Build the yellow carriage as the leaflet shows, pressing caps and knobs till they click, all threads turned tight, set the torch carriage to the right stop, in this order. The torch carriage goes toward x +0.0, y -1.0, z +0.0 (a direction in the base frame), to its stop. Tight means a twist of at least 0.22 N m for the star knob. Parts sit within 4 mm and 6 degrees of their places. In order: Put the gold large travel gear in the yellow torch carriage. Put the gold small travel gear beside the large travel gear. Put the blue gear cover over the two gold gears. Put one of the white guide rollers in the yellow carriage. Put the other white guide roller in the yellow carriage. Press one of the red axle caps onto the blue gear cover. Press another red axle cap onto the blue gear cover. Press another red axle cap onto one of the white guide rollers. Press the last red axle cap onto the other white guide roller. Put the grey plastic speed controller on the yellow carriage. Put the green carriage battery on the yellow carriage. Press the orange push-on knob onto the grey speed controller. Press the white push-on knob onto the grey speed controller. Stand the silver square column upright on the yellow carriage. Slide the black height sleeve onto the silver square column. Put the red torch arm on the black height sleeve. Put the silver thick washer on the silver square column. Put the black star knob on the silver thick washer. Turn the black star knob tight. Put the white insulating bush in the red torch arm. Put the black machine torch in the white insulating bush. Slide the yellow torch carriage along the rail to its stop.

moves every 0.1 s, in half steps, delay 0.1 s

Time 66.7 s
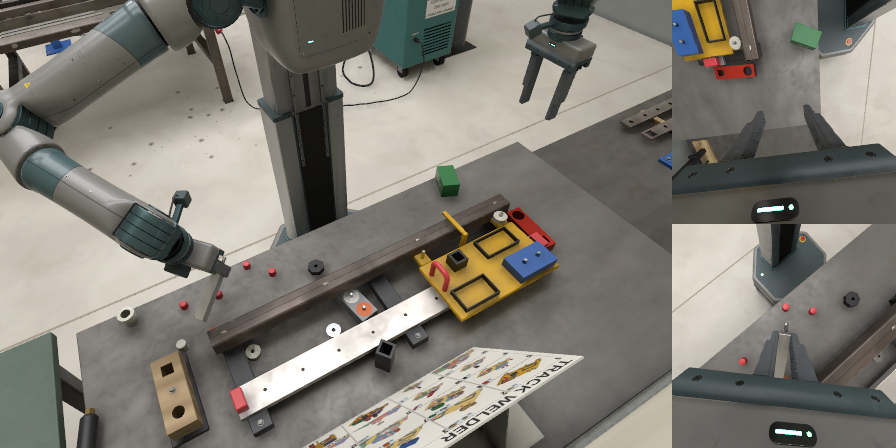C549 R425686380509594532597500475019e349605403 L607646460500600500452500588069e643573537

R511546519464430504500
R509548513463430500500
R507550507463428497500
R505550504468436493500
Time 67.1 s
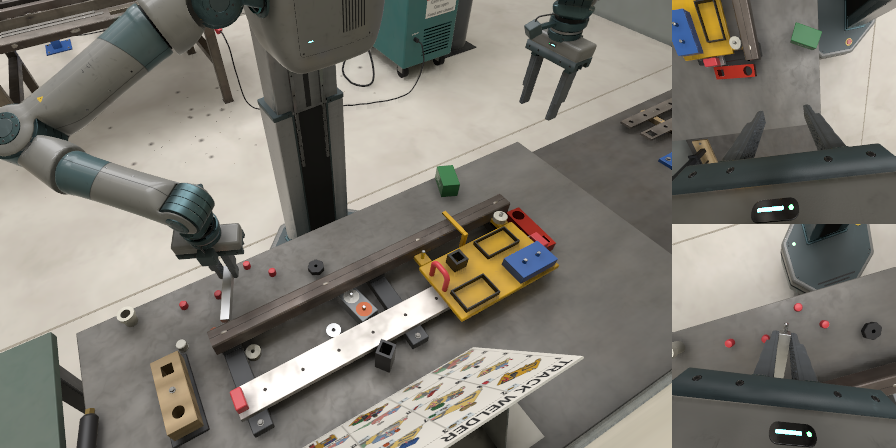C549 R427693382499599514599500512019e350609403 L607646460500600500452500588069e643573537

R504548502477452495500
R502538503485470496500
R501522502
hold
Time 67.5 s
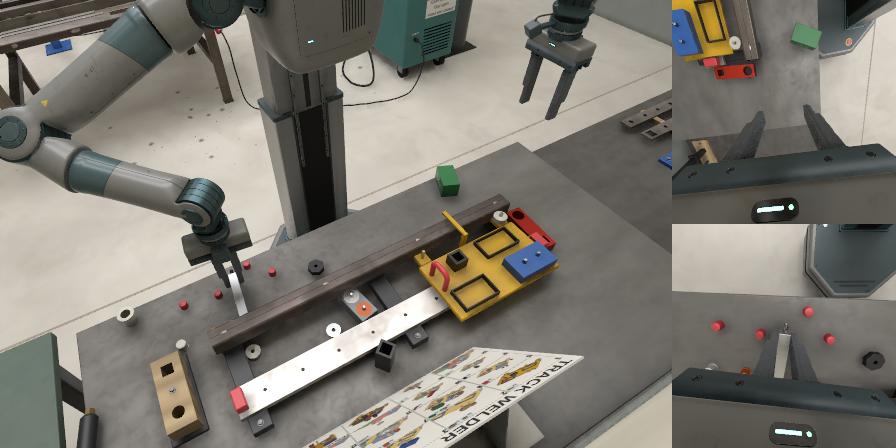C549 R427702382499600501592500539019e350612406 L607646460500600500452500588069e643573537

hold
hold
R498508504499502498500e499508508
R495518503e499514513
R495524503
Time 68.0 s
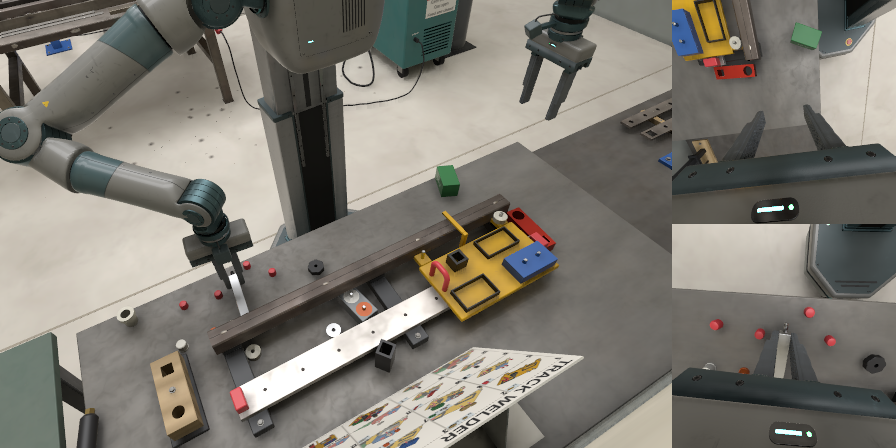C549 R427702382500600500592500539019e349612406 L607646460500600500452500588069e643573537

R498520501
R505512489499504498500
R511504477499506498500
R517500468499508498500
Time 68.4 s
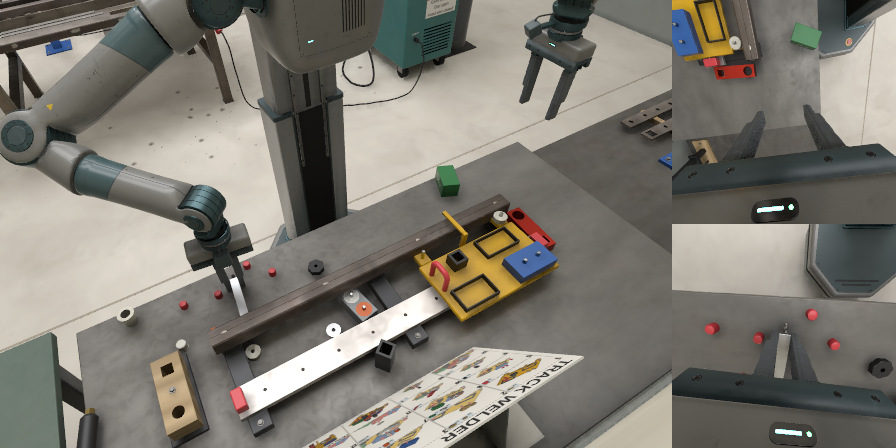C549 R427706382500600500592500538019e350615408 L607646460500600500452500588069e643573537

R517498466498508501500
R517498466498508501500
R517496466
R519496464499500498500
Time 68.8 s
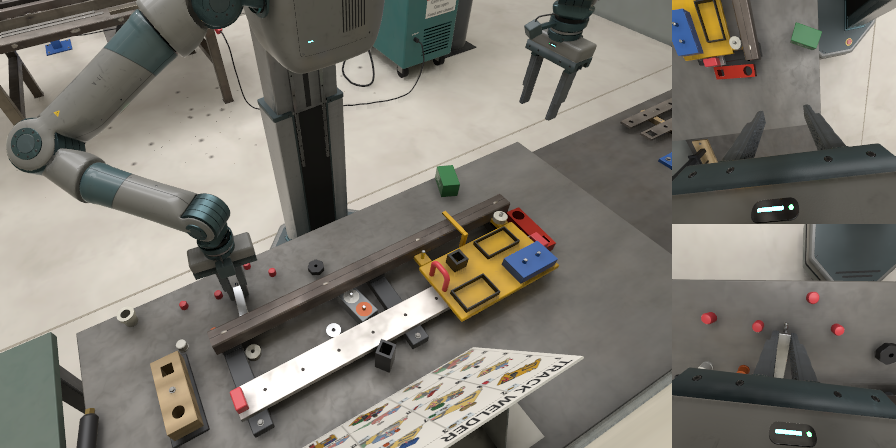C549 R430706376500600500594500534019e353619407 L607646460500600500452500588069e643573537

R520496463499492498500
R521498460499490498500
R519498462
R512498472498496501500
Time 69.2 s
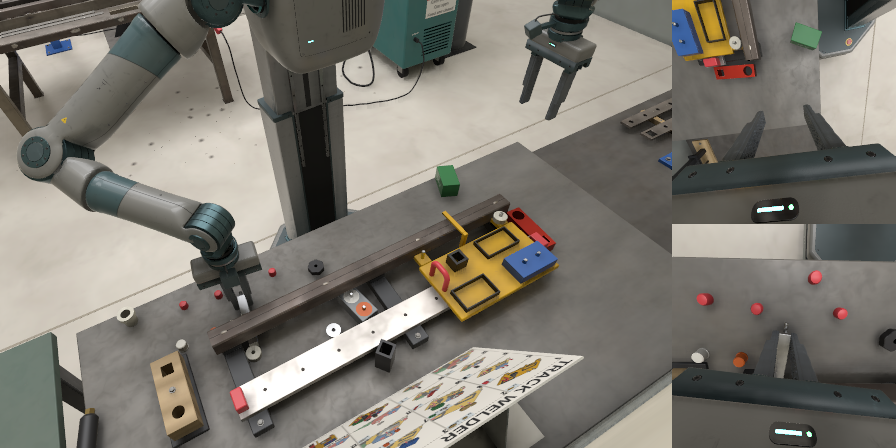C549 R434706370501600500593499536019e357622404 L607646460500600500452500588069e643573537

R506498488
R497496510498492501500
R490496527499488498500
R484498539499482498500
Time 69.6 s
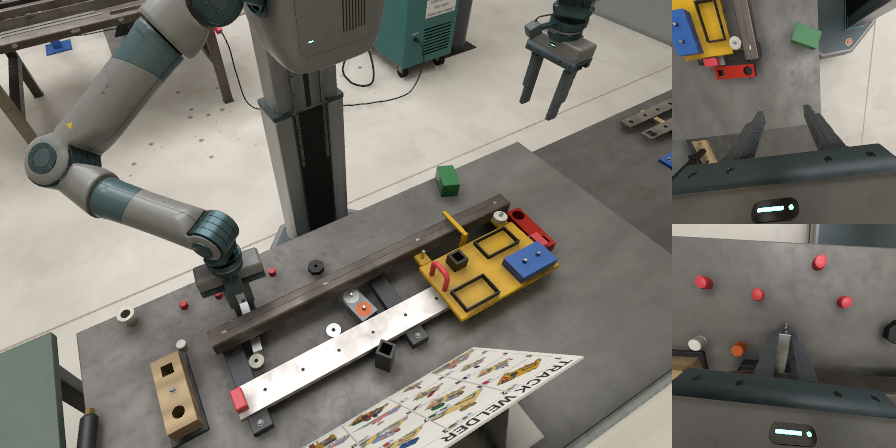C549 R435706367500600500592500539019e358623403 L607646460500600500452500588069e643573537

R483498542500482500500
R483498542500480500500
R484496539500480500500
R482498540502482499500
